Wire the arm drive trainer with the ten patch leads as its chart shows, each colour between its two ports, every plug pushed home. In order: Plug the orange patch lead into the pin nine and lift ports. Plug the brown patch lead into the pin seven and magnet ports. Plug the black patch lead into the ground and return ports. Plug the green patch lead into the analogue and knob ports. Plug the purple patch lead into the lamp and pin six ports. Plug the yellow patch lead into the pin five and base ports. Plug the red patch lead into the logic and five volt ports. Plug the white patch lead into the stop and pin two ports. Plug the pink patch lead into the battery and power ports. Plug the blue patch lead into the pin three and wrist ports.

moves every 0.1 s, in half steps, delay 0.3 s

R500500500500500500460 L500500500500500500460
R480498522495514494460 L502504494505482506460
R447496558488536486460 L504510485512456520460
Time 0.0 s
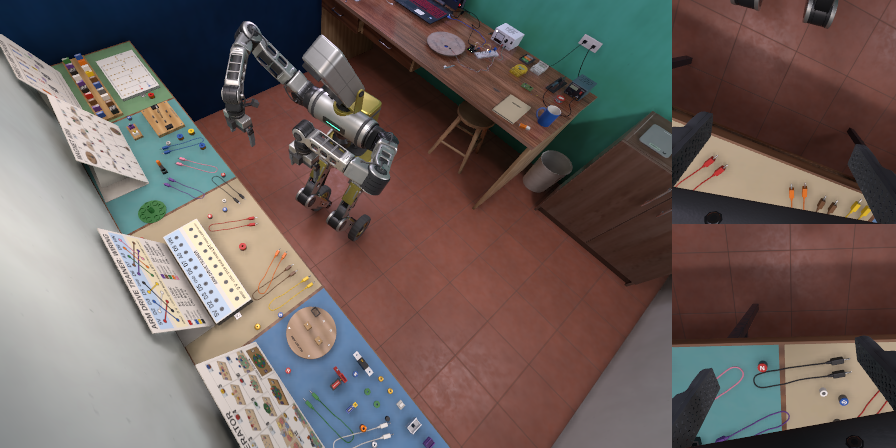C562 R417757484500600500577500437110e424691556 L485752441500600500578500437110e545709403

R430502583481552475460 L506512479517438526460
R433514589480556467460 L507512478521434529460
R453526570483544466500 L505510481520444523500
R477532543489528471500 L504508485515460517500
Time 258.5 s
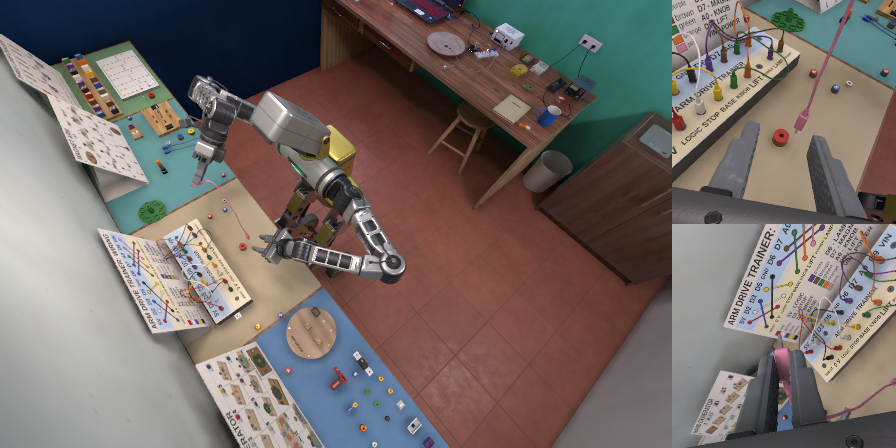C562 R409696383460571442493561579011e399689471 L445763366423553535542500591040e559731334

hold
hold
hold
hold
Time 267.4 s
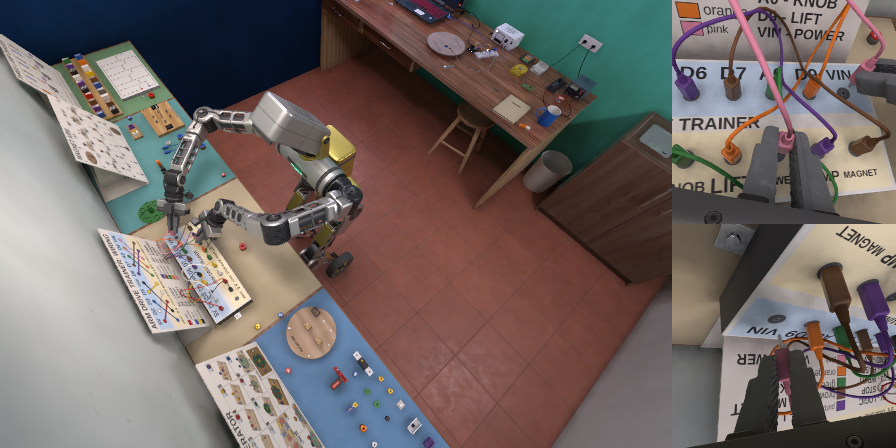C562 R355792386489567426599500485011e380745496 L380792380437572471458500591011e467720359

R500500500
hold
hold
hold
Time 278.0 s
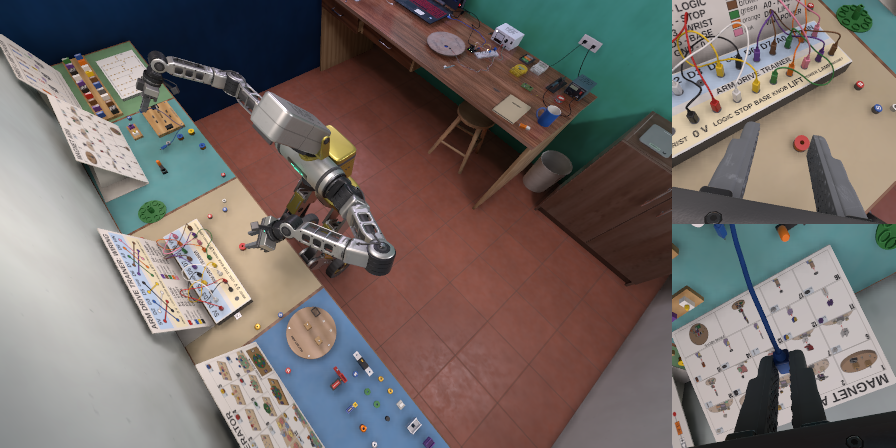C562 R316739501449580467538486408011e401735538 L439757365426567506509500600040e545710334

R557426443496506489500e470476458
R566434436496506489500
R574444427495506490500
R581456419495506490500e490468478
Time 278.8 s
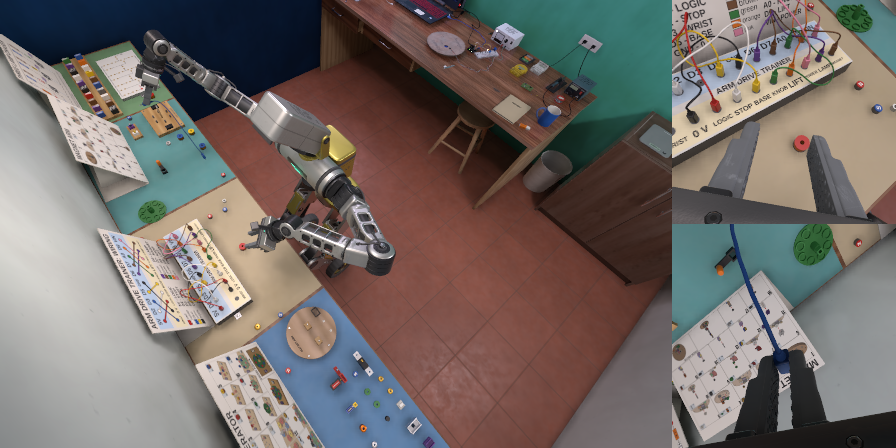C562 R343710475457584467525476406011e391725524 L439757365427568506509500600040e545710334

R587472409495506490500e500444466
R585474405496504489500e506436463
R584478403496504489500e514428465
R581480403496506489500e515432455
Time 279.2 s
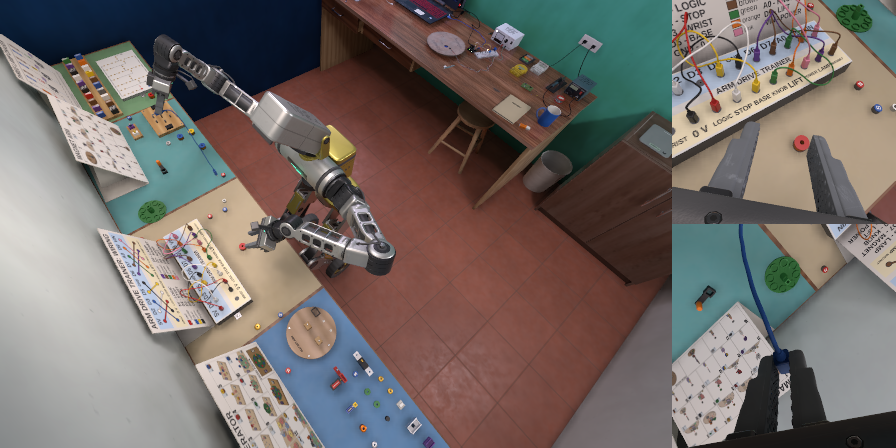C562 R362704456461586467519472406011e391714519 L439757365427568506509500600040e545710334

R577482402495506490500e511440441
R572486398495506490500e508448430
R572490396495506490500e509452423
R569492393496506489500e514454417
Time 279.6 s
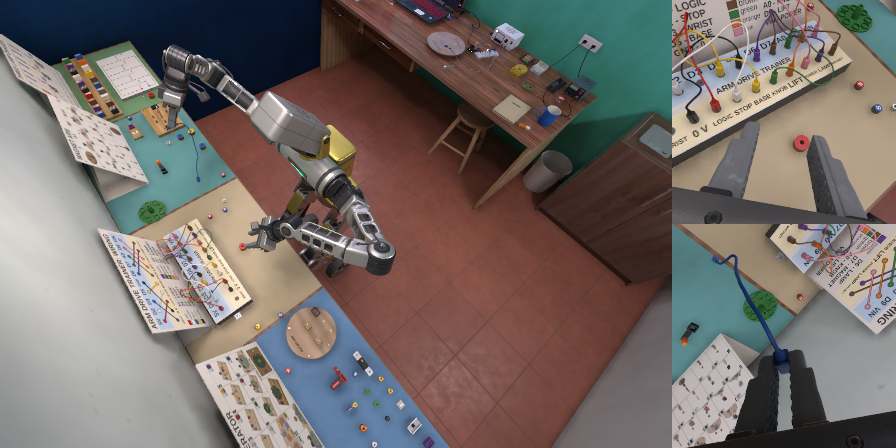C562 R379699436466588466512469406011e394699508 L439757365427568506509500600040e545710334

R567494392496506489500e521458412
R564496389497506492500e525464407
R559498395497504492500e526472412
R546500416495504493500
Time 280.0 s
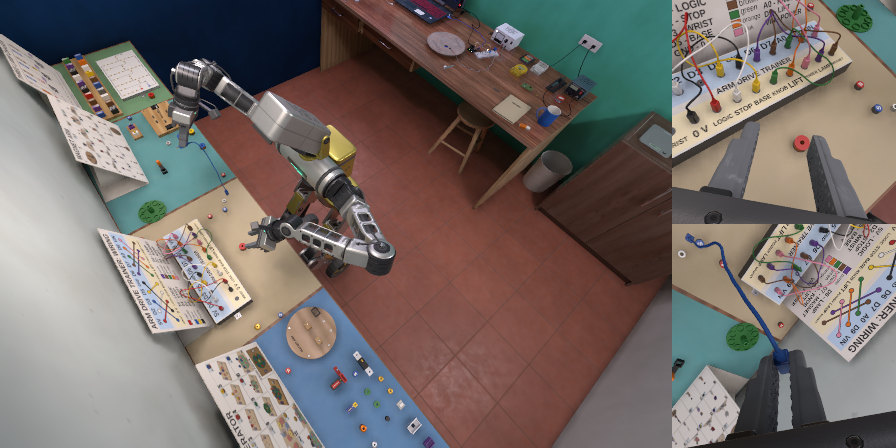C562 R392697417470589466506466406011e396691495 L439757365426567506509501600040e545710334

R534502437497504495500
R529500445498504496500
R529498445498502496500
R528500450498502496500
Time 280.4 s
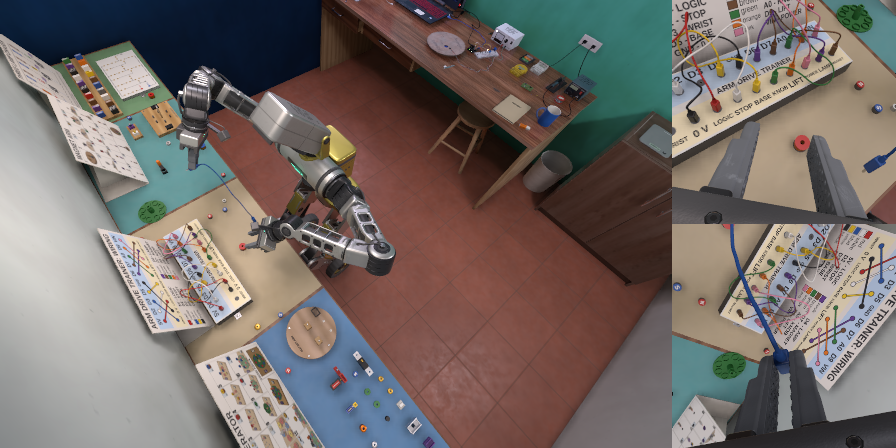C562 R404697397474590465501464407011e401685477 L439757365426567506509500600040e545710334

R520500462
R510500479498502499500
hold
hold
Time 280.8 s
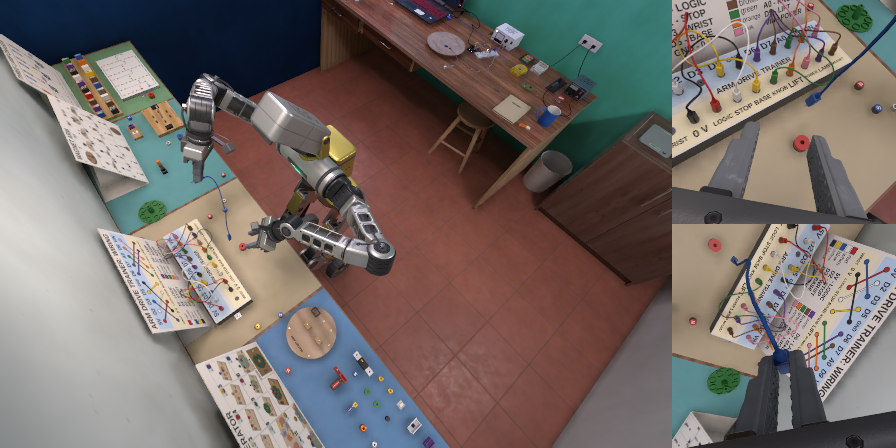C562 R409697386476591466498464407011e406683466 L439757365426567506509500600040e545710334

hold
hold
hold
hold
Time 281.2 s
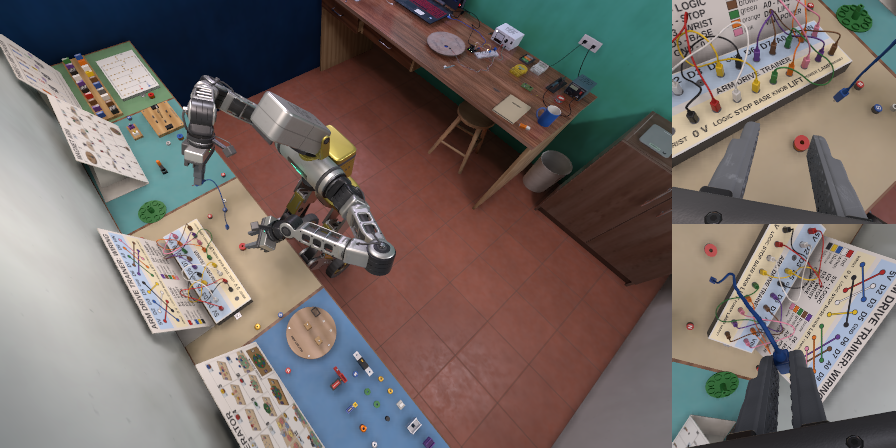C562 R410697384476591465497463407011e407683464 L439757365426567506509500600040e545710334

R500500500
hold
hold
hold
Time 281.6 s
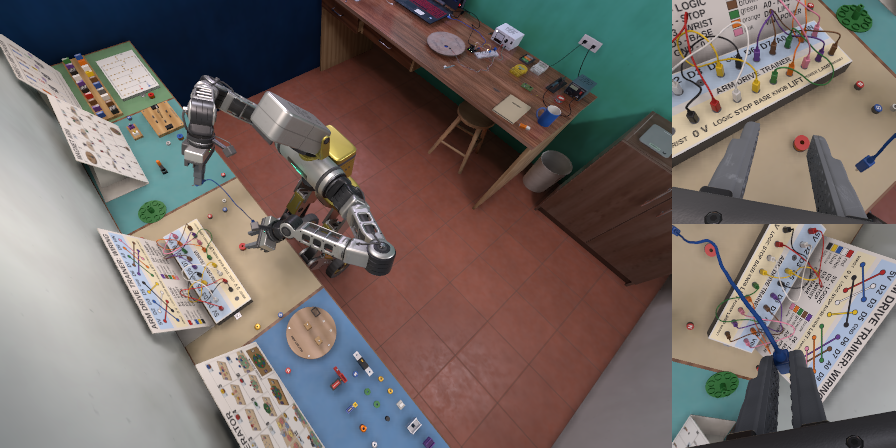C562 R410697384476591465497463407011e407683464 L439757365426567506509500600040e545710334

hold
hold
hold
hold
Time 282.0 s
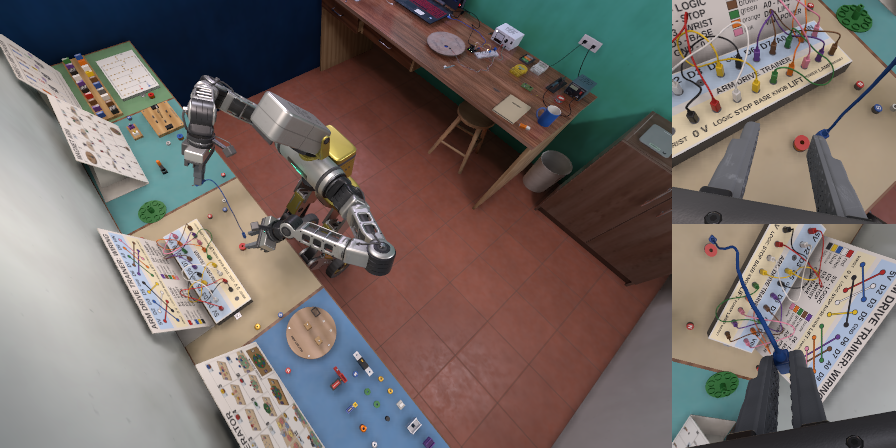C562 R410697384476591465497463407011e407683464 L439757365426567506509500600040e545710334

hold
hold
hold
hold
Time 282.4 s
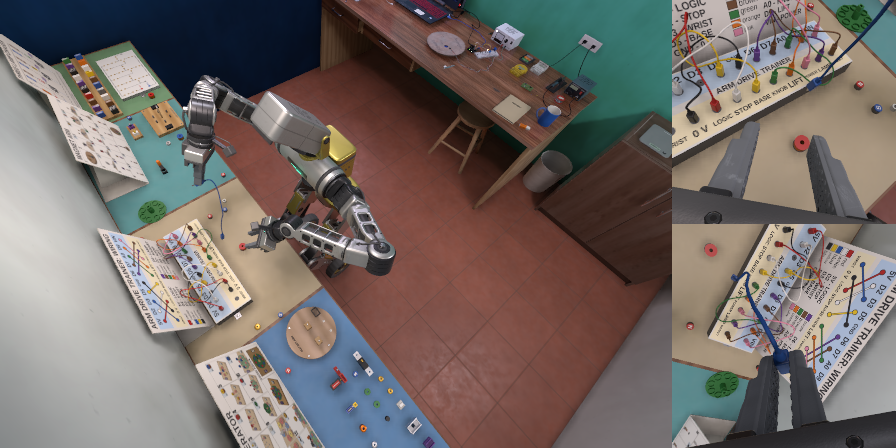C562 R410697384476591465497463407011e407683464 L439757365426567506509500600040e545710334

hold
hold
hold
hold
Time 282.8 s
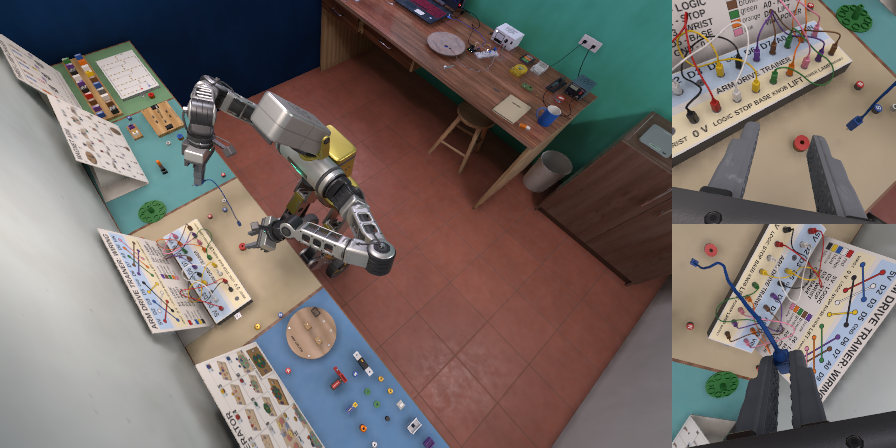C562 R410697384476591465497463407011e407683464 L439757365426567506509500600040e545710334

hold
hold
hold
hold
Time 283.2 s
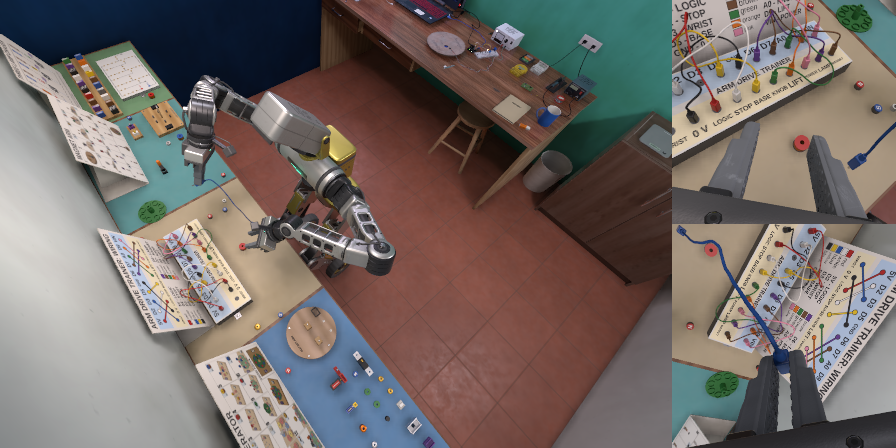C562 R410697384476591465497463407011e407683464 L439757365426567506509500600040e545710334

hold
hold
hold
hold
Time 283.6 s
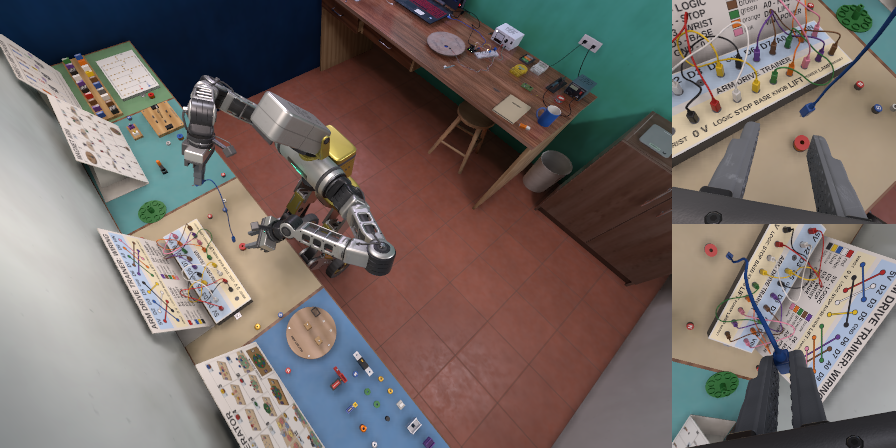C562 R410697384476591465497463407011e407683464 L439757365426567506509500600040e545710334

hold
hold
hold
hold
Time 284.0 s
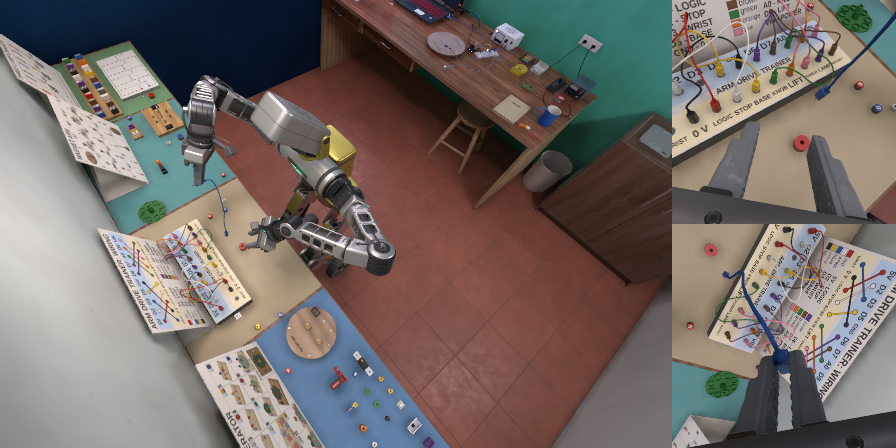C562 R410697384476591465497463407011e407683464 L439757365426567506509500600040e545710334

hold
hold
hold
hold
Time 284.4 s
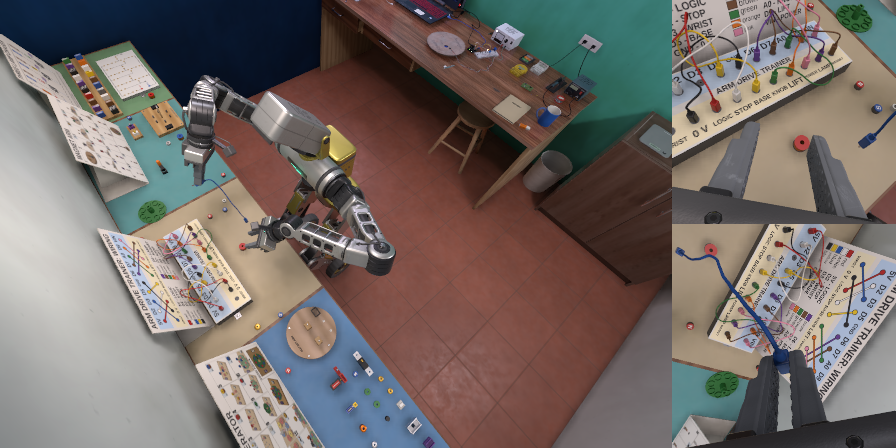C562 R410697384476591465497463407011e407683464 L439757365426567506509500600040e545710334

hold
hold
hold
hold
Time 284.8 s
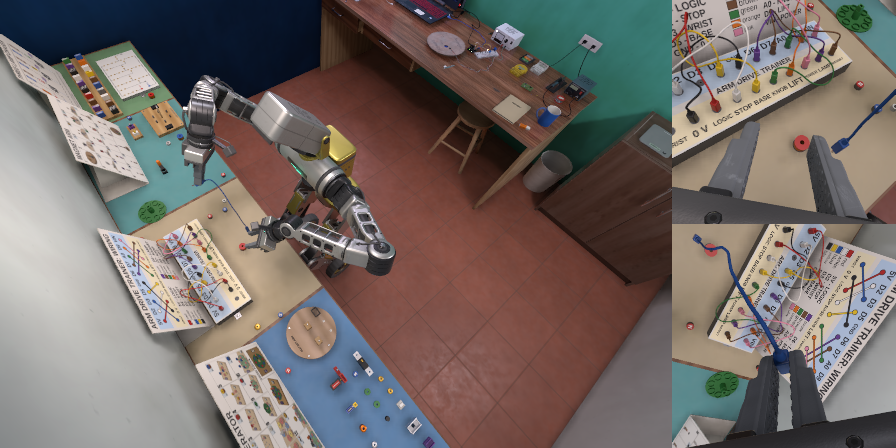C562 R410697384476591465497463407011e407683464 L439757365426567506509500600040e545710334

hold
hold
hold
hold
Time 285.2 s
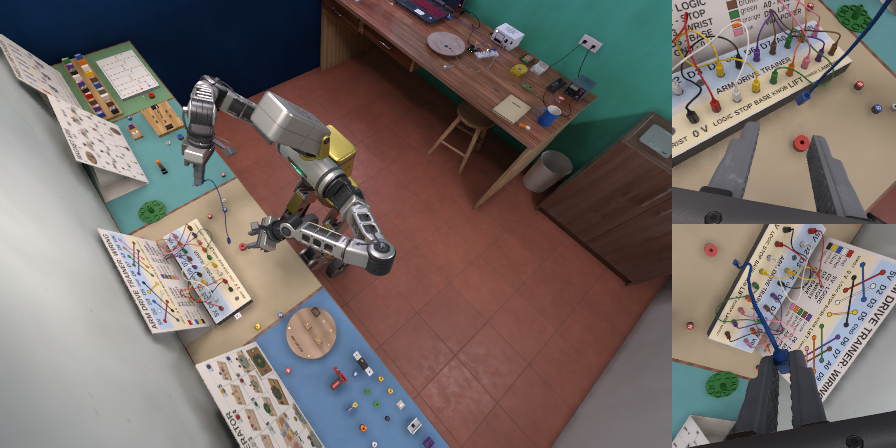C562 R410697384476591465497463407011e407683464 L439757365426567506509500600040e545710334

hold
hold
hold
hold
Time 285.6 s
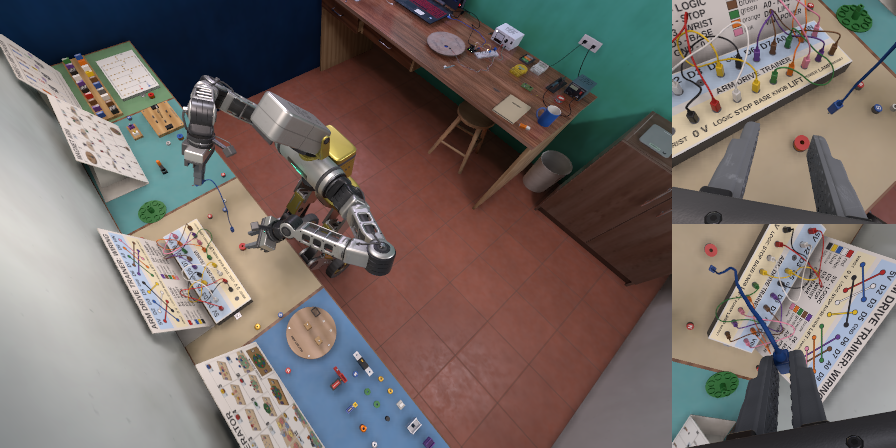C562 R410697384476591465497463407011e407683464 L439757365426567506509500600040e545710334

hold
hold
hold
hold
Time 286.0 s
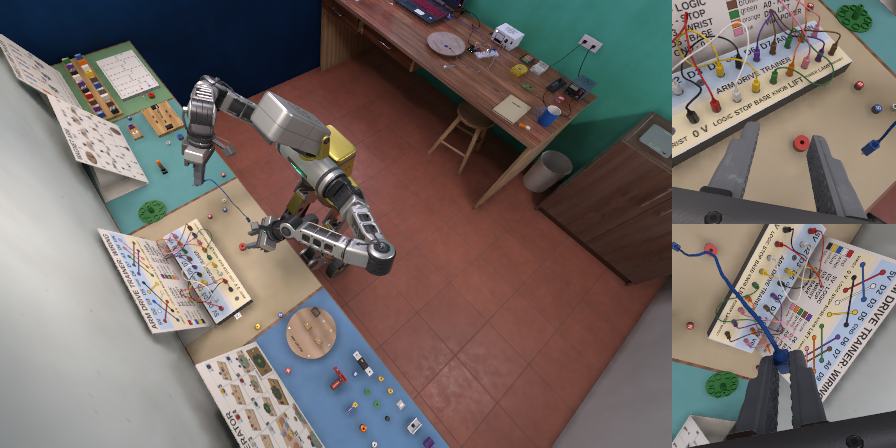C562 R410697384476591465497463407011e407683464 L439757365426567506509500600040e545710334

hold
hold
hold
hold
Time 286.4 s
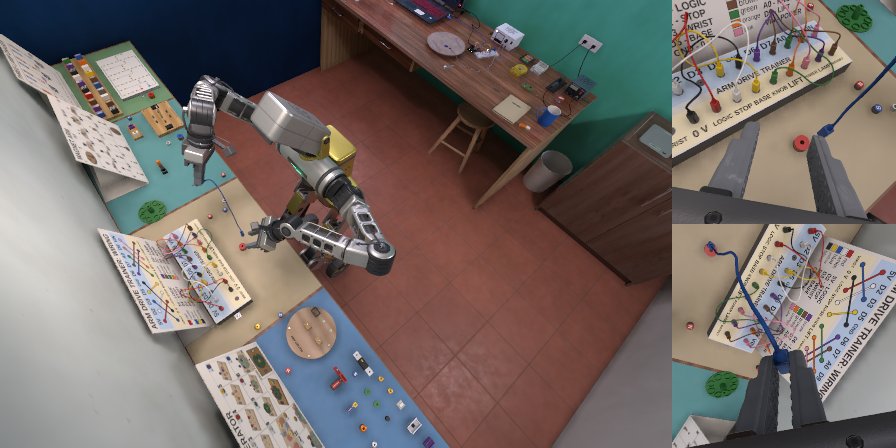C562 R410697384476591465497463407011e407683464 L439757365426567506509500600040e545710334

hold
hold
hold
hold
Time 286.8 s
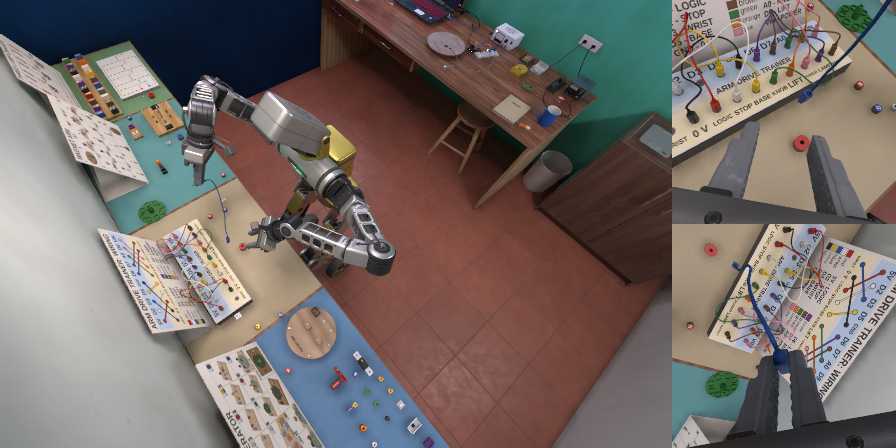C562 R410697384476591465497463407011e407683464 L439757365426567506509500600040e545710334

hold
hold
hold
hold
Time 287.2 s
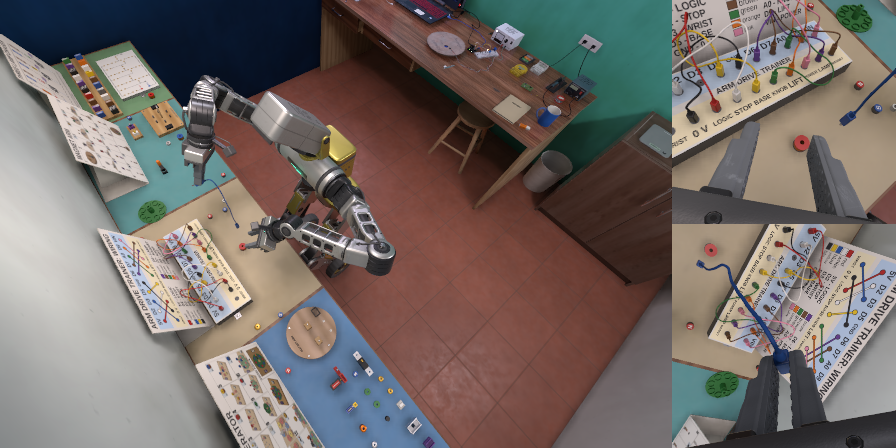C562 R410697384476591465497463407011e407683464 L439757365426567506509500600040e545710334

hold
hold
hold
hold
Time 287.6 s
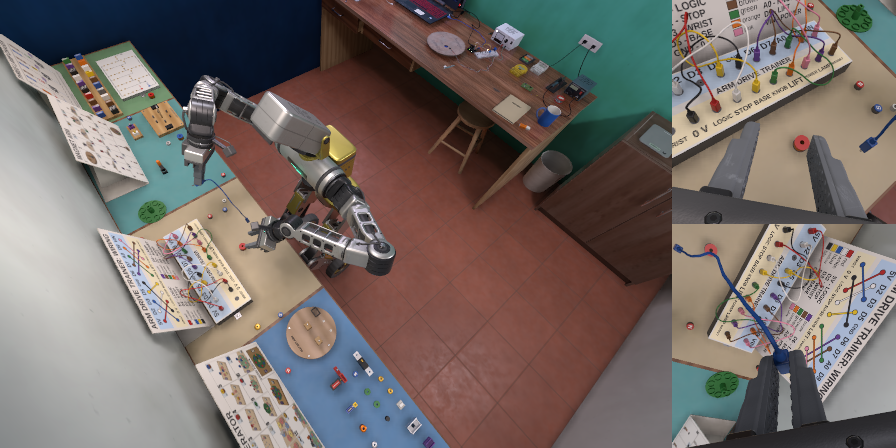C562 R410697384476591465497463407011e407683464 L439757365426567506509500600040e545710334

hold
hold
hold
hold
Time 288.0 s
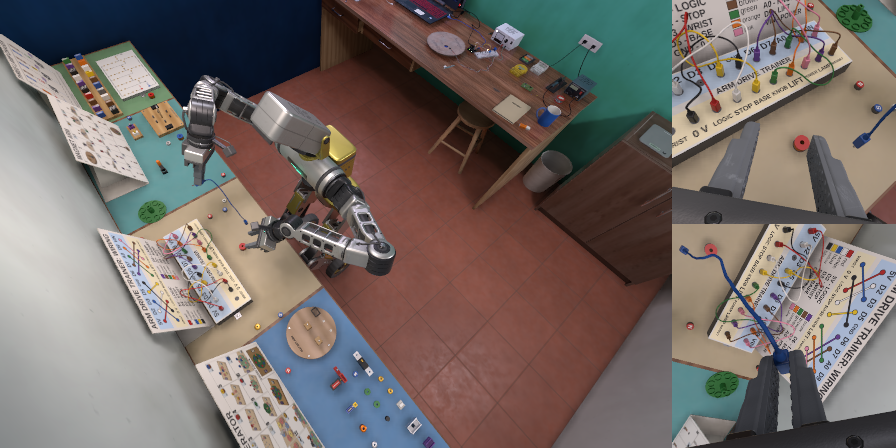C562 R410697384476591465497463407011e407683464 L439757365426567506509500600040e545710334

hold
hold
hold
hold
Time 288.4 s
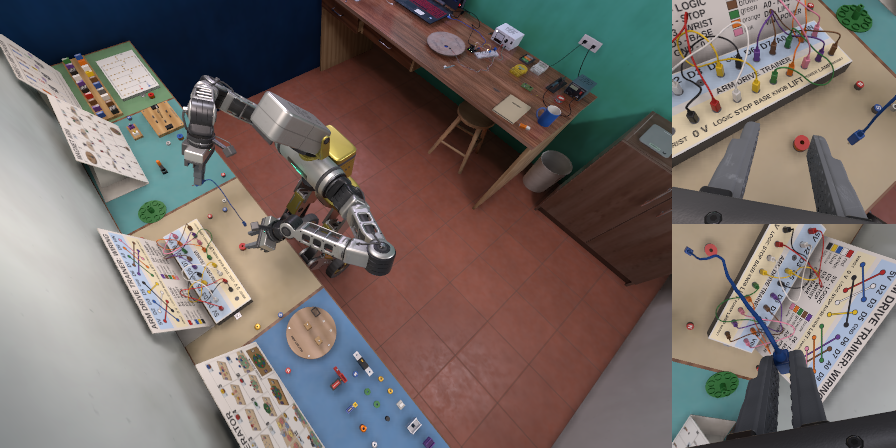C562 R410697384476591465497463407011e407683464 L439757365426567506509500600040e545710334

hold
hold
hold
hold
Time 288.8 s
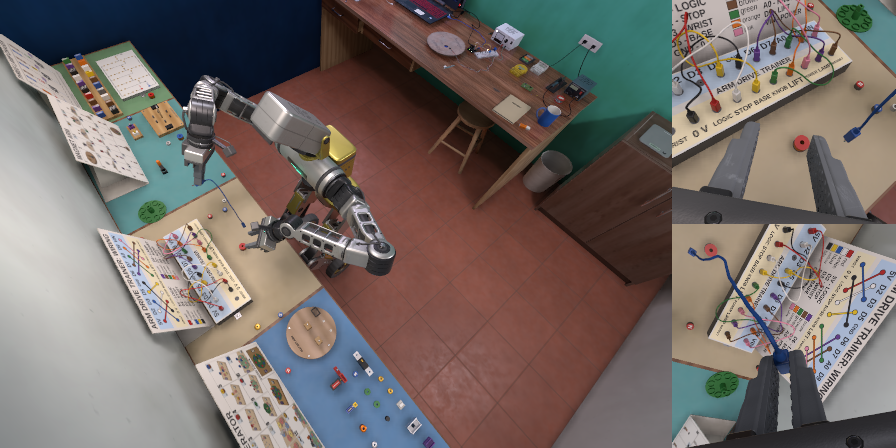C562 R410697384476591465497463407011e407683464 L439757365426567506509500600040e545710334

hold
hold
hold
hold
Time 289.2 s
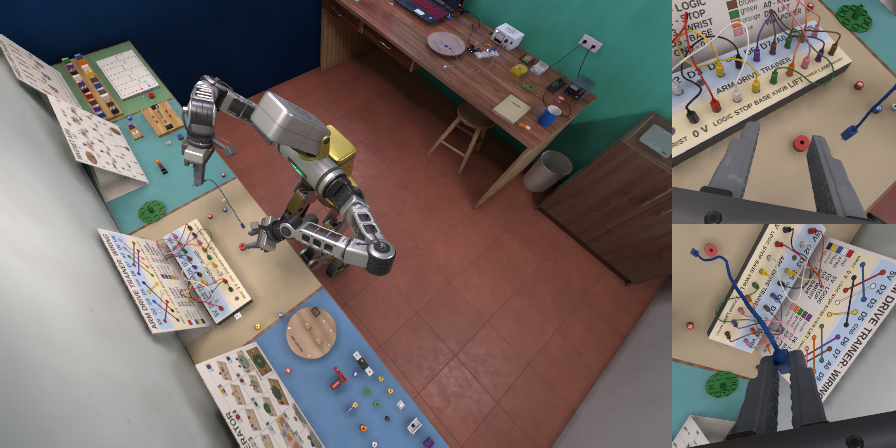C562 R410697384476591465497463407011e407683464 L439757365426567506509500600040e545710334

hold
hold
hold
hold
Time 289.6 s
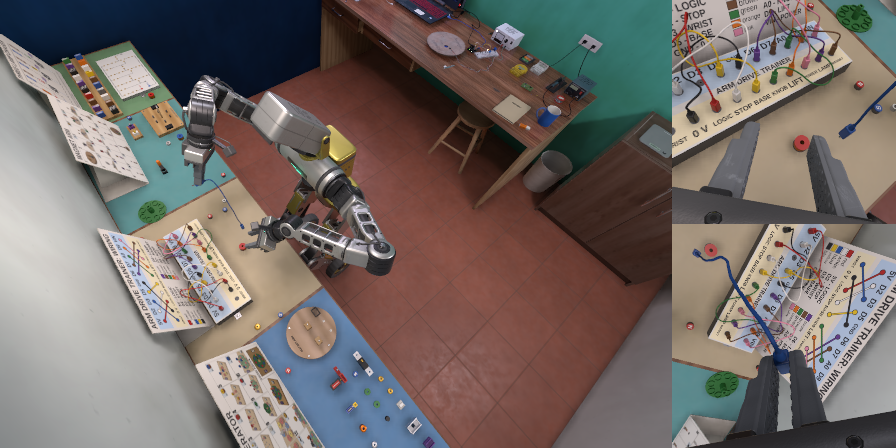C562 R410697384476591465497463407011e407683464 L439757365426567506509500600040e545710334

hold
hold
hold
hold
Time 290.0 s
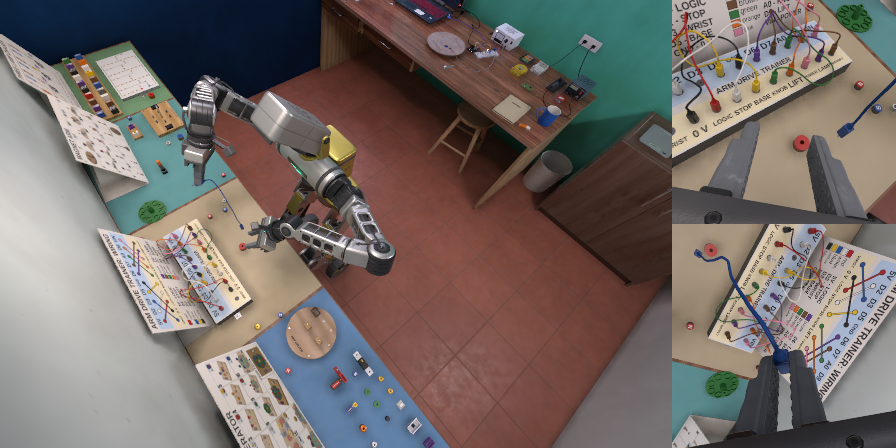C562 R410697384476591465497463407011e407683464 L439757365426567506509500600040e545710334

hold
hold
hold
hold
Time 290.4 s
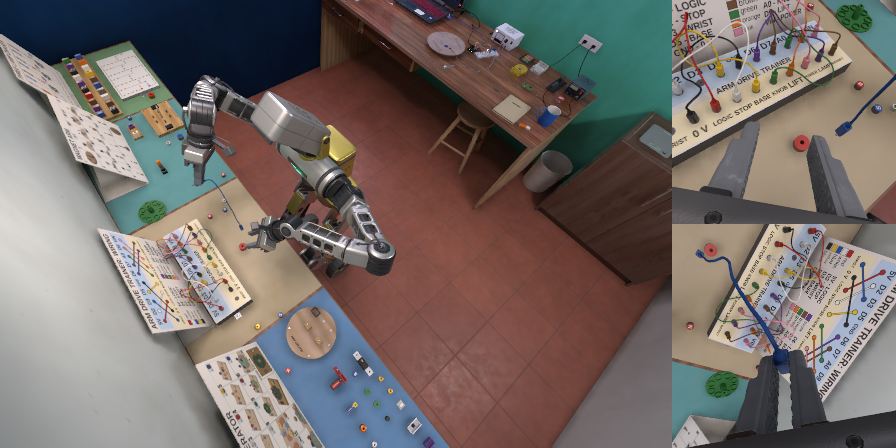C562 R410697384476591465497463407011e407683464 L439757365426567506509500600040e545710334

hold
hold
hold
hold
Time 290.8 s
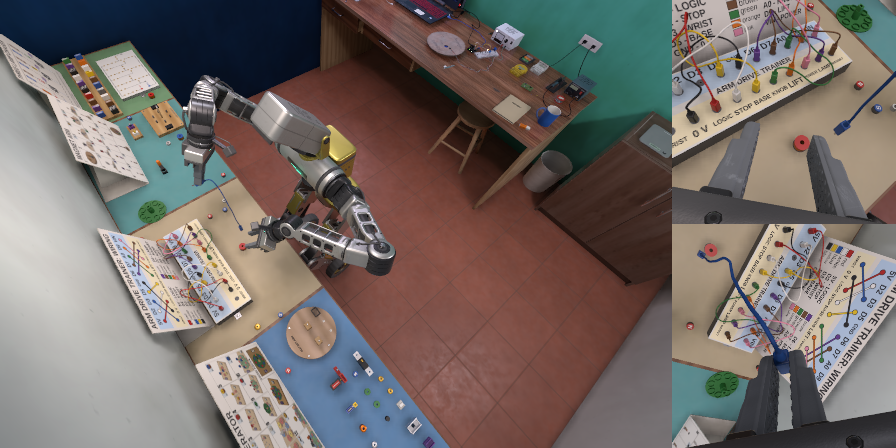C562 R410697384476591465497463407011e407683464 L439757365426567506509500600040e545710334

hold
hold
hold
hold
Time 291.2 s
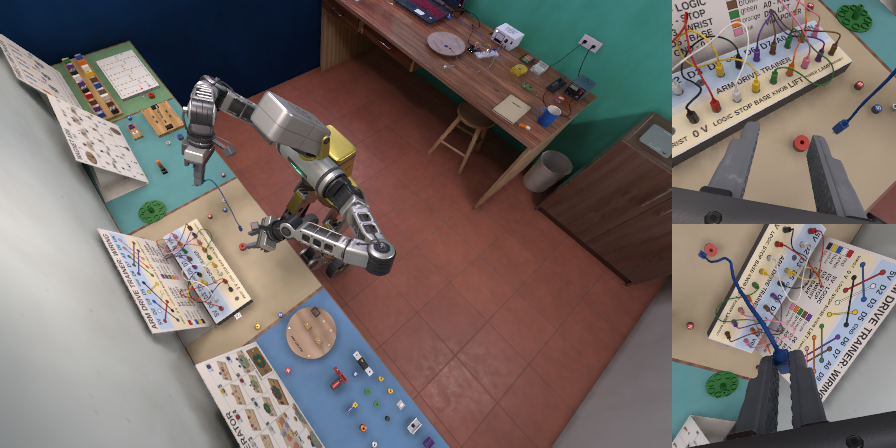C562 R410697384476591465497463407011e407683464 L439757365426567506509500600040e545710334

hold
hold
L489528519498526499500
L479558540498552499500
